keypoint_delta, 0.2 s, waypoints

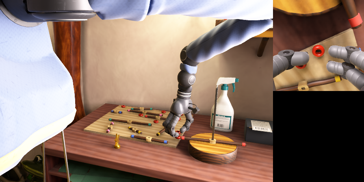R 186 491 1051, -9 99 5, -79 -4 -62, 31, tips 0 -28 158, 15 26 160, -15 26 160. Base. Camera 524, 0 27 96, 100 0 0

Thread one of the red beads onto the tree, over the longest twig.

R501509500496500497503501502t500500500i500500500m500500500 B500500500
